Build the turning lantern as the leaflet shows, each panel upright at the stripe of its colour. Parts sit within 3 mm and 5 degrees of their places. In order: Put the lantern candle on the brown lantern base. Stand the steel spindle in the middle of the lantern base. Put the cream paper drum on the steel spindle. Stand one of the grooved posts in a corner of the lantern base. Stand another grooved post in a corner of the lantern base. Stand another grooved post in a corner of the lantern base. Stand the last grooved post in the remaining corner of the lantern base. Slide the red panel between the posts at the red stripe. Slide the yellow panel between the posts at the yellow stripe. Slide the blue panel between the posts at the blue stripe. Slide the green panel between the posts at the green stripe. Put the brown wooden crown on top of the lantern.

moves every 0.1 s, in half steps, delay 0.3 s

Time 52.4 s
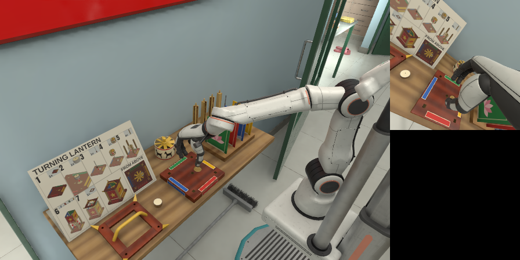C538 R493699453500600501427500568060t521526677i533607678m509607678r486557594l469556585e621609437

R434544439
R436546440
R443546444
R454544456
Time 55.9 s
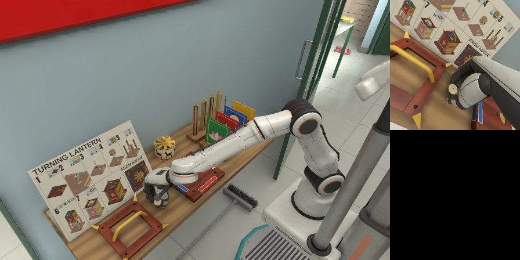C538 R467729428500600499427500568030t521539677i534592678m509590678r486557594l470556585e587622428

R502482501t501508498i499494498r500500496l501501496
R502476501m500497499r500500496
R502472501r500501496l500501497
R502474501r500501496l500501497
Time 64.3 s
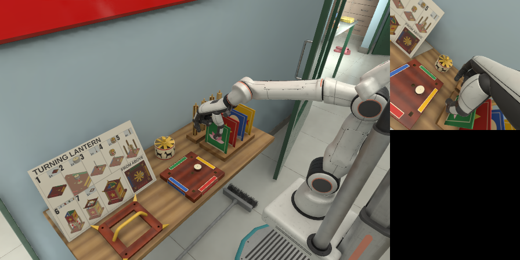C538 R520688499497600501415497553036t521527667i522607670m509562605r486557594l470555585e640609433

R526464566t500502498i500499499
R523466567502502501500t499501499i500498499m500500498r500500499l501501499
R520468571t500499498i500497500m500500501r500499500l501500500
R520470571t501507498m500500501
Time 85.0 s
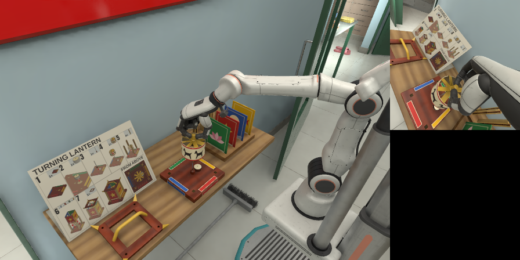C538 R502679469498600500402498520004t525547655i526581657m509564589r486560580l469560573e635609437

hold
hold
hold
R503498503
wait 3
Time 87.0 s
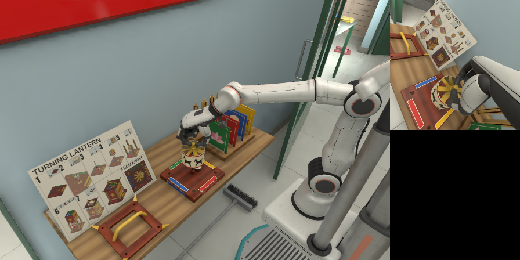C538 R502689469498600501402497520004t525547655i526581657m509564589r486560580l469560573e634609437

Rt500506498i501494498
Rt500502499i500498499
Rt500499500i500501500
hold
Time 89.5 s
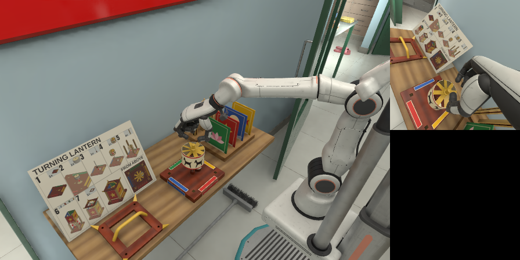C538 R502680469498600501402497520020t524537655i524596656m509562605r486557594l470555584e635609437

Rt500474521i497532521
Rt499457519i499544515
Rt500458509i500535505
Rt498475500i501516500
Rt498490498i500506499
Rt498496499
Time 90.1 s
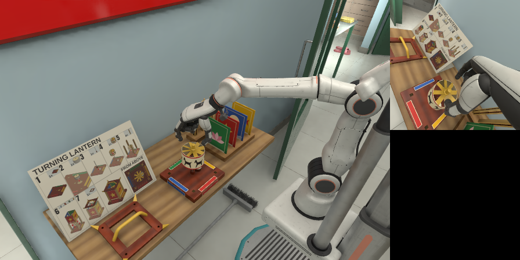C538 R502680469498600501402497520076t523502677i521637678m509562605r486557594l470555584e635609437

hold
hold
hold
hold
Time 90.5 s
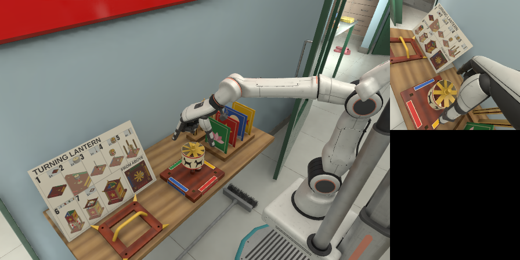C538 R502680469498600501402497520099t521484675i521647677m509562605r486557594l470555584e635609437

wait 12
R504492508t500508501i500496501
R507484517t500513501i500491501
R513482530500502500500t500515501i500488501
R515482541500504500500t500513500i500490499
R519484553500506500500t500513500i500491499
R521486560500508500500t500514500i500489500
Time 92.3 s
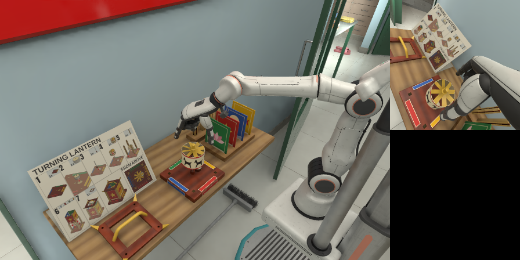C538 R504677474498600501402497521078t522499677i521634679m509562605r486557594l470555584e636609436

R522488563500510500500t500514500i500487500
R522488563500510500500t500512500i500487500
R522488563502510501500t500510500i500488500
R522488563502512501500t500509500i500488500
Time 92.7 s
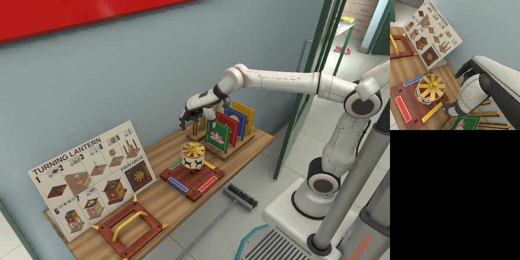C538 R507675485497600501404497526057t522514677i521622678m509562605r486557594l470555584e635609436

R521488562502512501500t500509500i500488500
R522488563502510501500t500509500i500488500
R522488563502510501500t500509500i500495500
R522488563502510501500t500503500i500496500
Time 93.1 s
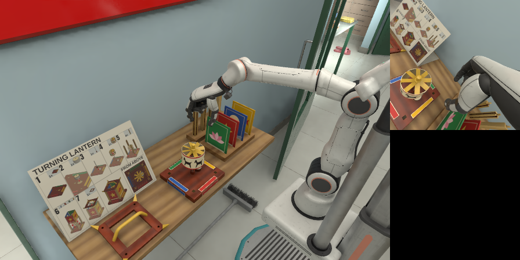C538 R512673499497600501406496534036t522526677i521606678m509562605r486557594l470555584e634609437

R521486562502510501500t500503500
R522486563502512501500i500496499
R522486563502512501500t500501500i500499500
R522488563503510499500t500503499i500496499
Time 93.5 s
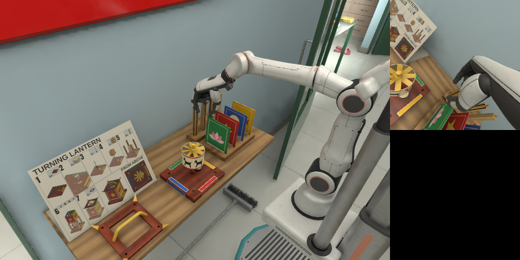C538 R516670513496600502409496541026t522533677i522599678m509562605r486557594l470555584e632609439

R522488563503510499500t500507499i500493499m500500497r500500497l500501497
R522490563502512501500t500501500i500499500m499500500r499500500l501500500
R522488563502512501500t499498501i499503501m500500501l500500501
R523488561502510501500r500500502
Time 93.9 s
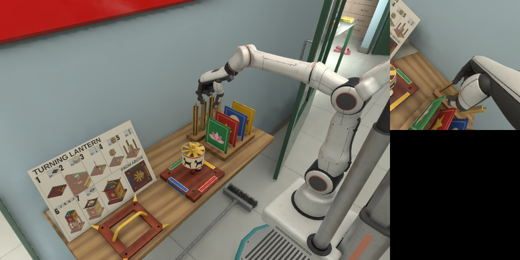C538 R521667527496600503413495549020t522537676i522595677m509562604r486557593l470556584e628609442

R523492561502510501500t500498500
R525492562502510501500
R525492562502510501500l501500500
R525494562502512501500
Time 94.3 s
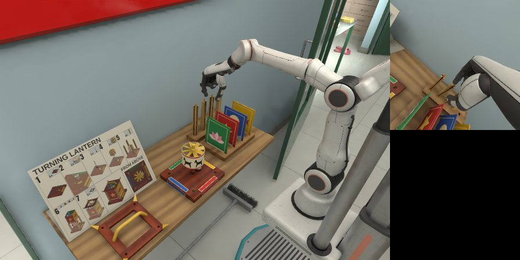C538 R525665541496600503417495556023t521535677i521598678m509562605r486557594l469556585e625609447

R525496562502512501500
R526498560502510501500
R526500560502510501500
R524504557502508501500
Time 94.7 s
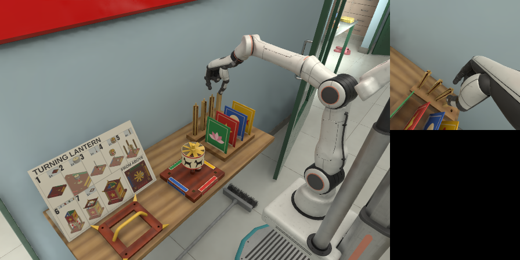C538 R530664555496600504422494562023t521535676i521598678m509562605r486557594l470556585e622611453

R521508550502506501500
R520510541502504501500
R513514528
R509518516
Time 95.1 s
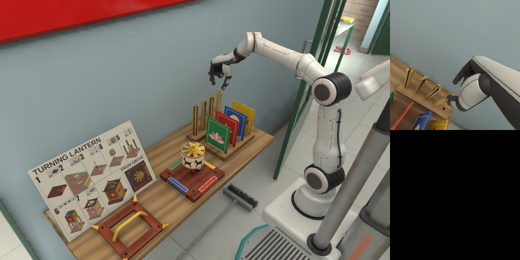C538 R536666569495600504426494567023t521535676i521598678m509562605r486557594l470556585e620612459

R506520506
R504514501
R501506498
hold
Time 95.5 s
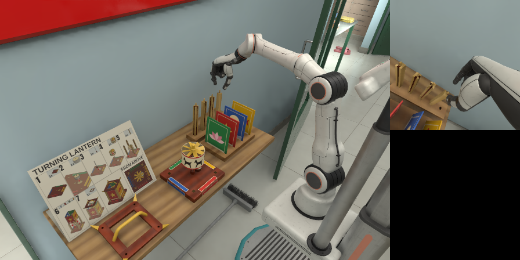C538 R537670573495600504426494567023t521535676i521598678m509562605r486557594l470556585e619613462

hold
hold
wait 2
R501498496
hold
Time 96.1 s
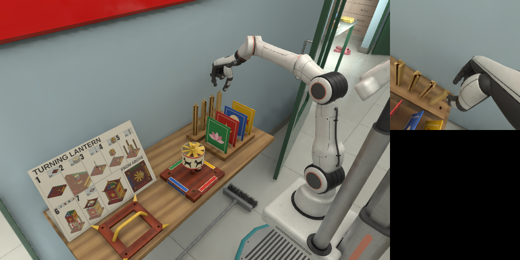C538 R537671573495600505426493567023t521535676i521598678m509562605r486557594l470556585e619613462

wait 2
R503512497499502502500t500504500i500494500
R503526497
R503538497t500504500i500494499
R503542499500502500500t500503500i500494499
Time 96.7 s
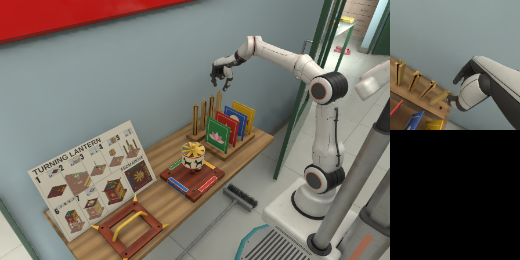C538 R537671572495600505426493567023t521535676i521598678m509562605r486557594l470556585e620613461

R503538499t500503500i500495500
R503526499t500503500
R503510497t500504500i501496500
Rt500504500i501495500
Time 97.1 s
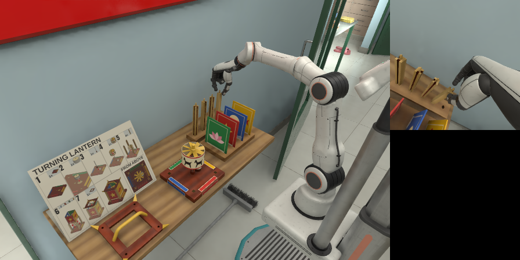C538 R537680572495600504428493569015t522540676i522590678m509562605r486557594l470556585e620613461

R501498498t500504500i501495500
Rt500504500i500496500
Rt500499500i500499500
Rt500504499i500495498m500500499r500500499l500500499
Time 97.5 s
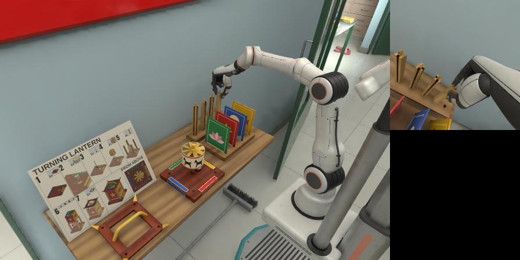C538 R537682572495600504428493569008t522544676i523585678m509562605r486557594l470556585e620613461

Rt501510497i502489496m500500495r500500496l500500496
Rt501515496i502486495l501500496
R503492499i502488496m500500495r500500496l501501496
R503486499i502488496m500500496r500500496l501501496
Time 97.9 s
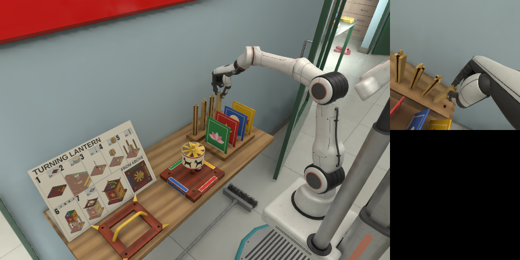C538 R537682572495600504428493569005t522546676i523582677m509562602r486557591l470556582e620613461

R503478499m500500496r500500496
R501472498m500500496r500501496l500501497
R501468498m500500496r500501496l500501497
R503470499m500500496r499501496l500501497
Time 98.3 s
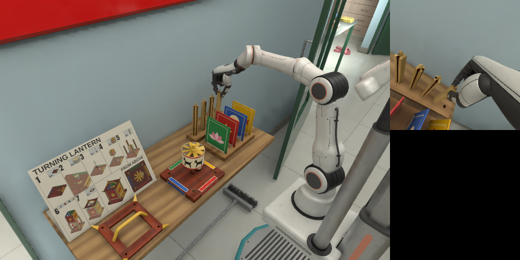C538 R537680572495600504428493569004t521546676i523582677m509562598r486557587l470557578e620613461

R503476499t502514496m500500496r499501496l500501497
R503484499m500500496l500501497
R501492498
Rm500501498r500502499l500501499
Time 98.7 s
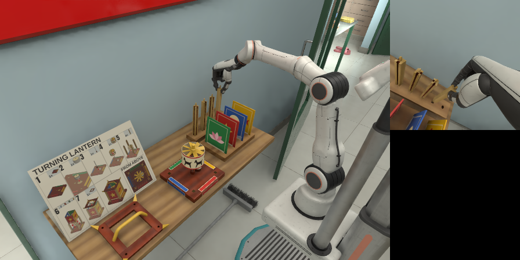C538 R537674572495600504428493569004t521546676i523582677m509563592r486558581l469558574e620613461

hold
R503498499
R503494499r499502499
R503474499
R503448499
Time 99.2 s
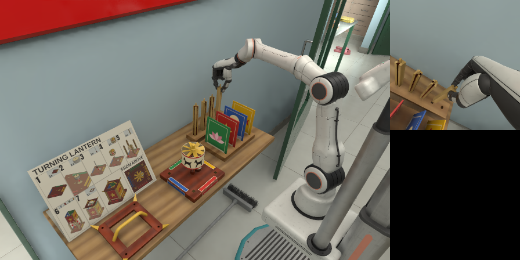C538 R537674572495600504428493569005t521547676i523582677m510564590r486560580l469560572e620613461

R504424495
R506408489
R507398481
R509396474
